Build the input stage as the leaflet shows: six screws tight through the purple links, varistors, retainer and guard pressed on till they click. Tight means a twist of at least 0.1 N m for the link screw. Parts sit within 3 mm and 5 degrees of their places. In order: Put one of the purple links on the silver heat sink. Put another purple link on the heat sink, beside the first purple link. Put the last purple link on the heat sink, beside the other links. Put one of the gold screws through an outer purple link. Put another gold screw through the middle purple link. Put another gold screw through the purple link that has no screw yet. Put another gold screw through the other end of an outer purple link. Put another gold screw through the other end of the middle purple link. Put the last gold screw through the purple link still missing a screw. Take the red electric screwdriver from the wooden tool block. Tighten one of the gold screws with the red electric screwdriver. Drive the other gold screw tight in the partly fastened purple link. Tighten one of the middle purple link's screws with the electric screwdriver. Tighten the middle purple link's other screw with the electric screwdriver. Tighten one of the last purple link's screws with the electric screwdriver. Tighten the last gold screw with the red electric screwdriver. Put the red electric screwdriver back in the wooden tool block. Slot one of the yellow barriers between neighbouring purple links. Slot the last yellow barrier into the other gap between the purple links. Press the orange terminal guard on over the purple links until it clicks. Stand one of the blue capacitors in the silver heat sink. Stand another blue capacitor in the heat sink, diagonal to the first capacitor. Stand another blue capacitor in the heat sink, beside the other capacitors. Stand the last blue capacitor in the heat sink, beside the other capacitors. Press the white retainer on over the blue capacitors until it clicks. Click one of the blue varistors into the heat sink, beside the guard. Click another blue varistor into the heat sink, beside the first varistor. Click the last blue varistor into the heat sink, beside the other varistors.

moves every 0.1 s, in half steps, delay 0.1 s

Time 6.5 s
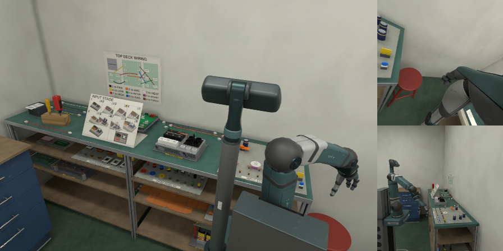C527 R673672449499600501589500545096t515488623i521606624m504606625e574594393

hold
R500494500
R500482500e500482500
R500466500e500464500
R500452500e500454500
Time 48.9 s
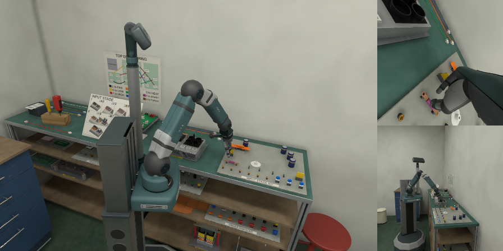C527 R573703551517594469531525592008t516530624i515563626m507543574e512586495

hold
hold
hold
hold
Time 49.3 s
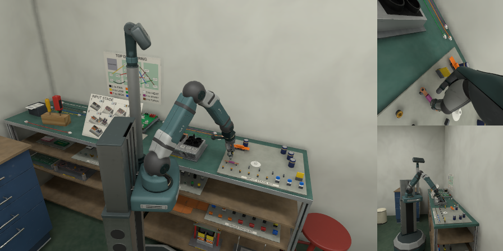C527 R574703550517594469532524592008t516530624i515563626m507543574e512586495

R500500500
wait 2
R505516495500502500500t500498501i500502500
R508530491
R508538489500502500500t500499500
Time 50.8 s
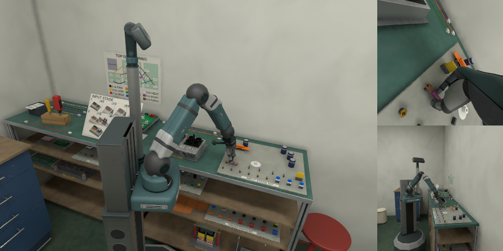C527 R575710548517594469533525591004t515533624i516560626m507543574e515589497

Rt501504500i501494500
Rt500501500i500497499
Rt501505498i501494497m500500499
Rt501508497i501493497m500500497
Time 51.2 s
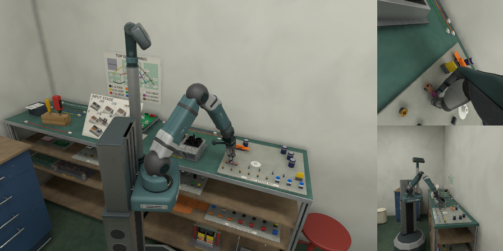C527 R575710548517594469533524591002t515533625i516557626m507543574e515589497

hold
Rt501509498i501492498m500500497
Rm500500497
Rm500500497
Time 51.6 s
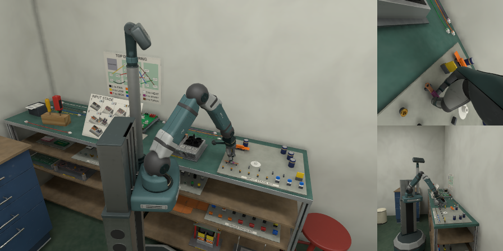C527 R575710548517594469533525591000t515535624i516557626m507544570e515589497

Rm500500497
R495488503
R488466508500496500500m500500497
R466446518498486500500
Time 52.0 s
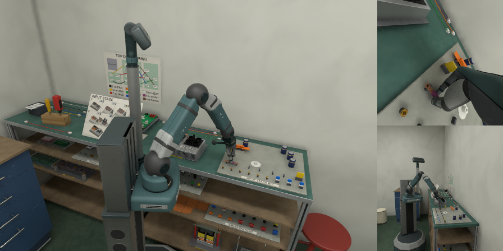C527 R575709549517594469533525591000t515535624i516557626m507544567e514587496

R439440534494474499500m500500497
R417440544492468499500
R408440546492466499500
R405442544492464499500m500501498
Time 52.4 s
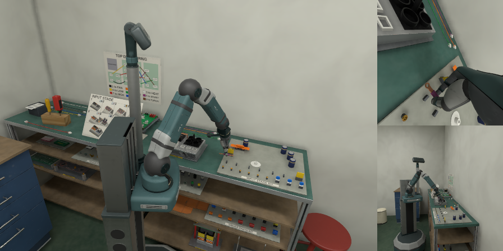C527 R562697555523592469517528595000t515535624i516557626m507544564e503581493

R403444541490462498500
R401454541490462500500
R399466542490462498500
R399480542492460499500
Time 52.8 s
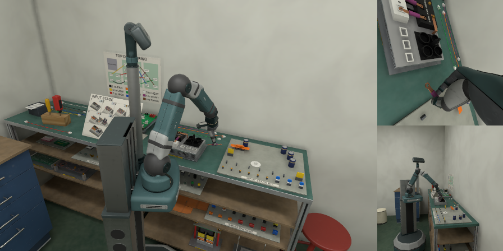C527 R544686563533590471492533594001t515535624i516557626m507545563e493577491

R398490544492460499500
R398498544492460499500
R400502545492460499500
R399502542492460497500
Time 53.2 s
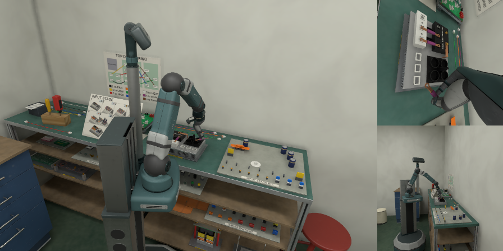C527 R525684572542588477467539586001t515535624i516557626m507545563e488577493

R399502542494462497500
R399504542494462497500
R398506544494460497500
R396510544492460497500
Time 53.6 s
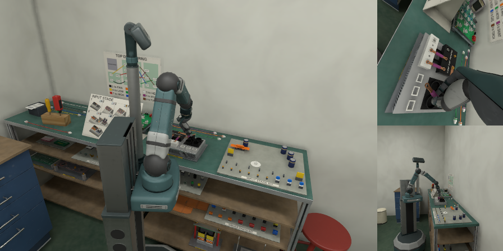C527 R506684581549586485446543572001t515535624i516557626m507545563e482578498

R396514546492460497500
R396518544494460497500
R394520544495462495500
R396522536494464497500
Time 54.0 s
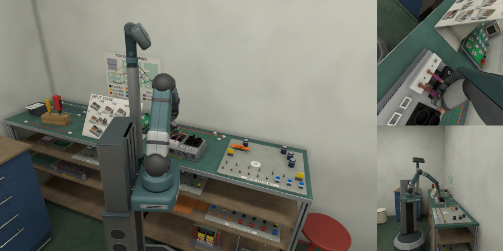C527 R486687590554584496429548552001t515535624i516557626m507545563e476583506

R405526529496466497500
R429530520498474498500
R462534509
R487528502
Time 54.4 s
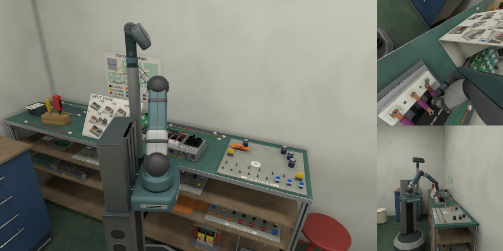C527 R470693596556582505422551535001t515535624i516557626m507545563e471587513

R498514500500500500500
hold
hold
hold
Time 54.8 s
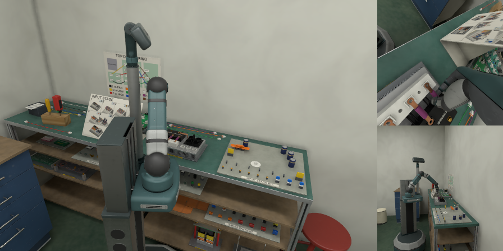C527 R469696596556583505421551534001t515535624i516557626m507545563e470588513

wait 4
R502500500498502500500
R502502502
R502504502496502499500
R500504502
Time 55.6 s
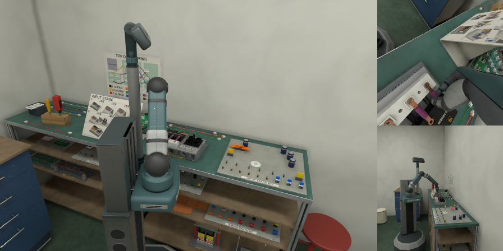C527 R469696596556583503422552534001t515535624i516557626m507545563e470589514

R498504502t500507498
hold
R496502501
R496502501500500500500
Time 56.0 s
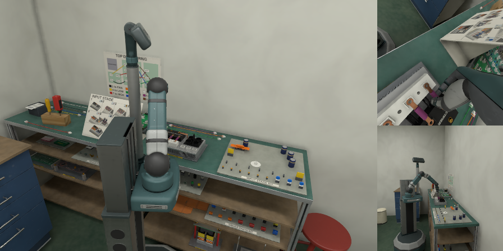C527 R469696597556583503422552534001t515534625i516556626m507545563e470589515

hold
hold
Rt500507498i501495498
Rt500502499i500498499
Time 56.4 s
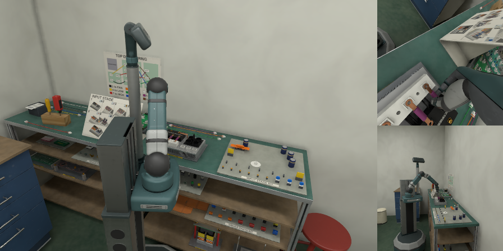C527 R468696597556583503422552534001t515534625i516555625m507545562e470589515

Rt500499500i500501500
Rt500497500i499503500
Rt500496500i499505500
Rt500496500i499507500m500499505
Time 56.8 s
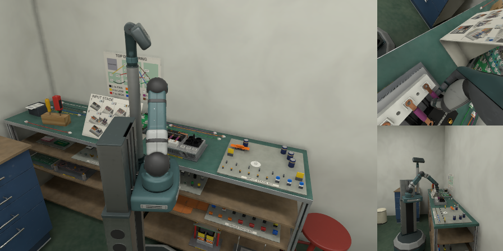C527 R468697597556583503422552534006t515530625i516558625m507545563e470589515

Rt500499500m500499504
Rt501501500i500503500m499499508
hold
hold
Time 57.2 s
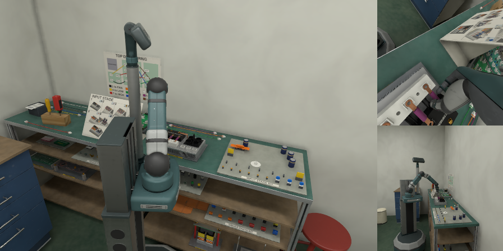C527 R468697597556583503422552534008t515530625i516563625m506543570e470589515

R494478499500498500500t500501500m500500502
R486458497500496500500m500500502
R482448499m500500502
R484456497500498500500m500500502
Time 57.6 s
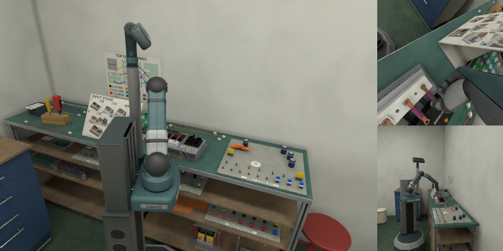C527 R466690596556583504421552533008t515530625i516563625m506543573e469587512

R492472501500498500500
hold
R500498500
hold
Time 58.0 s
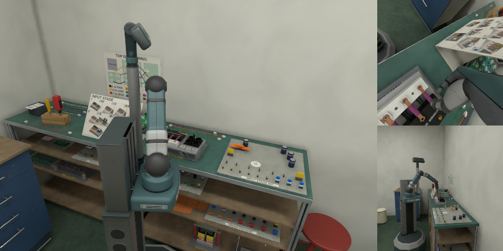C527 R465686596556583504421552532008t515530625i516563625m506543574e469586511

hold
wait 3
R532500481506512501500t500499500
R568500462511524504500
R593498450517532505500
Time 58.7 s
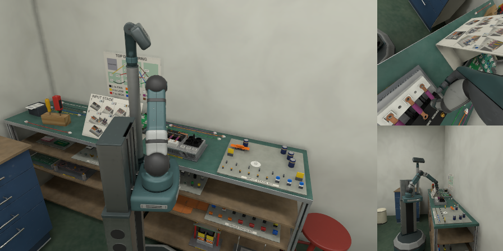C527 R471687593555583503423550540008t515530625i516563625m506543574e472583507

R597498449517534505500
R599498449518536503500
R601498449518536503500
R599498447518536503500
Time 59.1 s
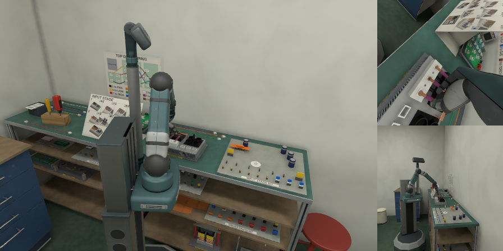C527 R491686583553585500435541564008t515530625i516563625m506543574e478577495

R596500444518536503500
R594500444518536501500
R594498442518536501500
R593498446518536501500
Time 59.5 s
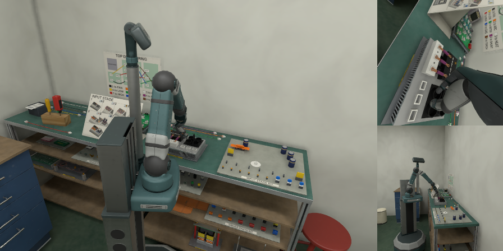C527 R509686571551586498453530583008t515530625i516563625m506543574e482574486

R593500448516536501500
R595502450516536501500
R596504451516536499500
R596512451519536497500
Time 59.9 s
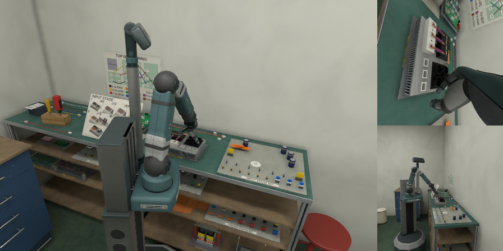C527 R526687561549587496476518595008t515530625i516563625m506543574e484572480

R595520446519536497500
R592532442517536497500
R589540437517536497500
R586546432517536497500
